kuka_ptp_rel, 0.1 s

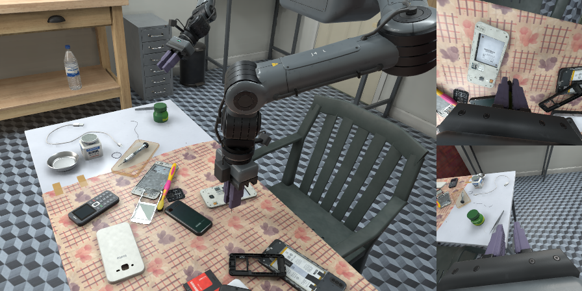R joints 57 77 -107 126 16 -31 -111, 454 -265 120, 77 28 -58, 35 -94 0, 22. L joints 70 55 -91 82 -71 -9 124, 492 391 47, 0 0 -100, -14 99 0, 10. Torso joints 409. Base. Camera 782 882 579, -37 -74 -56, -91 41 5

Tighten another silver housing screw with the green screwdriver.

L: PTP_REL {A1 0.30, A2 -0.16, A3 0.54, A4 -0.03, A5 -0.81, A6 -0.01, A7 2.11}
L: GRIP(0.0)
